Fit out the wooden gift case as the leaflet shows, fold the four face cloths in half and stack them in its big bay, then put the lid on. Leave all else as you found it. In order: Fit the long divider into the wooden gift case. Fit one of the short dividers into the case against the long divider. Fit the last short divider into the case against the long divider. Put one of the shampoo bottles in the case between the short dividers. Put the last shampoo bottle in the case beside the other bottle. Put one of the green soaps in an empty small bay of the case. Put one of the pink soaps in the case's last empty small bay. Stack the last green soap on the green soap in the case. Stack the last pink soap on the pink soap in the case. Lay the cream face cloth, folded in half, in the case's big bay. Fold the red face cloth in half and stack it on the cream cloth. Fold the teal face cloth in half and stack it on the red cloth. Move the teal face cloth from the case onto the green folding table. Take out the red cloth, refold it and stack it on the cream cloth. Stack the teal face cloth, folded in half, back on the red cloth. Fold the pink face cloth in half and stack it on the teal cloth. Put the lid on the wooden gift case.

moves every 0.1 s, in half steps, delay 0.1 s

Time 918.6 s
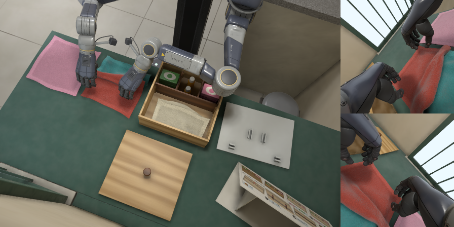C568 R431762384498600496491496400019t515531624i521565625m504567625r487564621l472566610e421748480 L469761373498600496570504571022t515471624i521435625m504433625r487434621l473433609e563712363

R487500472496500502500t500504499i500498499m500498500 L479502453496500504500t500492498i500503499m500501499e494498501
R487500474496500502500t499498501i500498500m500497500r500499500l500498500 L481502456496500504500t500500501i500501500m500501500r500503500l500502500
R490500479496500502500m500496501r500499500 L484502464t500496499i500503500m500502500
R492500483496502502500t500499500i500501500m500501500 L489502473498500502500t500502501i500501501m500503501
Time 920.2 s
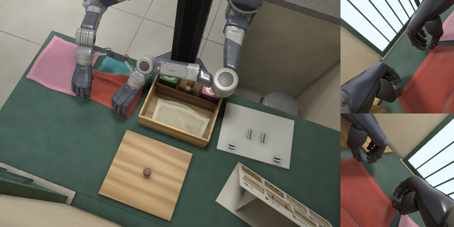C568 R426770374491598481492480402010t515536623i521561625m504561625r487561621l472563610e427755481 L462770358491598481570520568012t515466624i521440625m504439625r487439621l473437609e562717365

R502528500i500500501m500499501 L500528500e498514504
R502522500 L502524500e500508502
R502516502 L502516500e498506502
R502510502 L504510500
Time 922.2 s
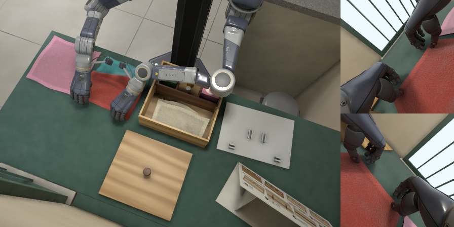C568 R423775367491597480492479403015t515531625i521561626m504560626r487561621l472563610e427755477 L460775353491597480570521568015t516469625i521440625m504439625r487439621l473437609e561720366

R489498473t500503500 L489498473t499497500
R489496475t500502499 L491498473
R489496475t500502499 L489498475
R489496475 L489496475t500498499
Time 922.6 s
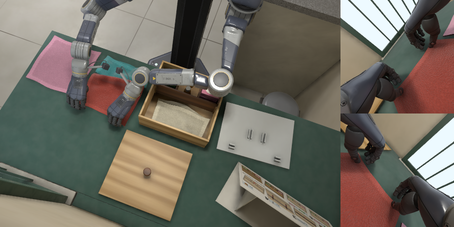C568 R420775361491597480492479403012t515533624i521561626m504560626r487561621l472563610e424753472 L457775347491597479570521568013t515467625i521440625m504439625r487439621l473437609e559720366

R489496475t500499500 L489496475
R489496475500500502500 L489498475
R491496475 L489500475
R489496475 L491502475t499500500
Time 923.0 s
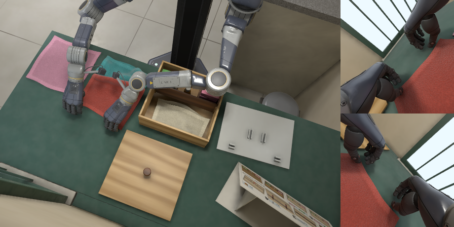C568 R417774356490597480492479403013t515533624i521561626m504560626r487561621l472563610e422750467 L454775341491597479570521568011t515466624i521440625m504439625r487439621l473437609e556720367

R489498475 L491502475
R489498473 L489504475
R489496473 L489502475
R489496475 L491500475500498500500
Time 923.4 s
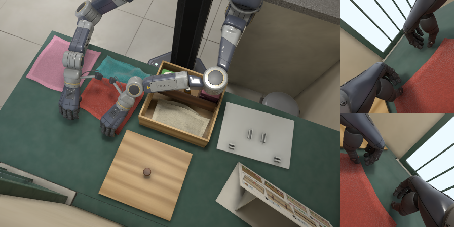C568 R414774350490597480492479403013t515533624i521561626m504560626r487561621l472563610e421748461 L451776336491597480570521568012t515467624i521440625m504439625r487439621l473437609e553720368

R489498475 L489500473
R489498475 L489500475
R489498475 L491498475500500502500
R489496475 L490498477t500500501
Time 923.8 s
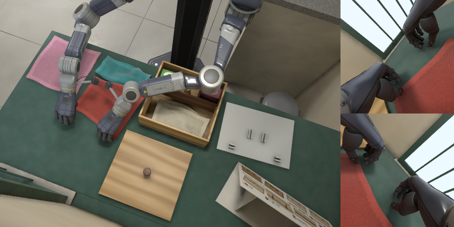C568 R411774344490597480492479402013t515533624i521561626m504560626r487561621l472563610e420745456 L448776330491598480570521568012t514467624i521440625m504439625r487439621l473437609e550719369

R489496473 L489500475
R489498473 L489502475
R489498475 L489502475t501499499
R489498475 L489502475t501498499
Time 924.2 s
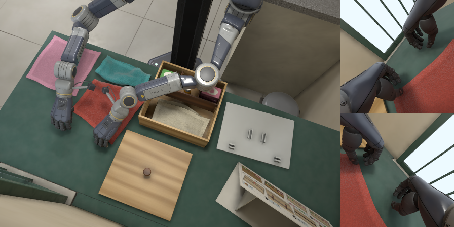C568 R409774338490597480492479403013t515533624i521561626m504560626r487561621l472563610e420743450 L446775324491598480570521568014t515468625i521440625m504439625r487439621l473437609e545719372

R489498475 L491500475
R491496475 L490498477t500498499
R490496477 L492498479
R492498481 L494498481t500498499
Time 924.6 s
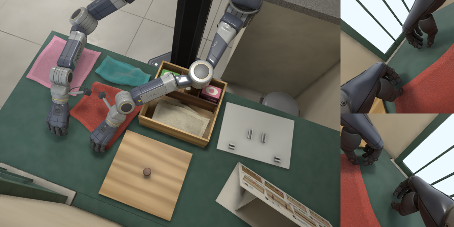C568 R406774332490597480492479402013t515533624i521561626m504560626r487561621l472563610e420740445 L443776319491598480570521568012t516467624i521440625m504439625r487439621l473437609e540719375

R494498485 L494498485
R495496487 L495500489
R499496492 L499500494t499500500
hold
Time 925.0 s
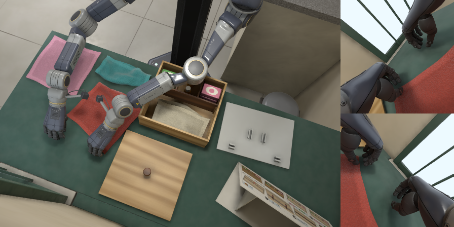C568 R404773329490597480492479403013t515533624i521561626m504560626r487561621l472563610e420738441 L441776316491597480570521568011t516466624i521440625m504439625r487439621l473437609e535719378

Lt499500501
R502500502
hold
R503498506
R507494513
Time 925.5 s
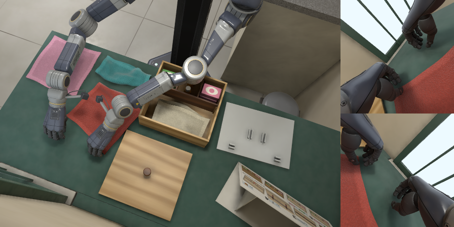C568 R404773329490597480492479403013t515533624i521561626m504560626r487561621l472563610e420739442 L441776316490597480570521568011t515466625i521440625m504439625r487439621l473437609e535719378

R510492521 Lt499501500
R513488528
R515488532
R514492536500500498500 Lt498501500
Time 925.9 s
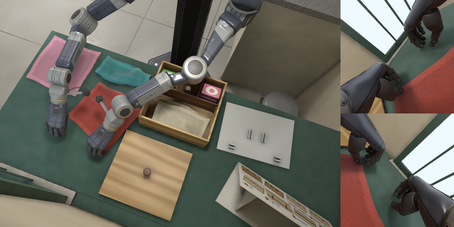C568 R406772334490597479492479403013t515533624i521561626m504560626r487561621l472563610e420741447 L441776316490597480570521568012t515466625i521440625m504439625r487439621l473437609e535719378

R514496536
R514498536
R514502534e499508528 Lt498502500
R513504532
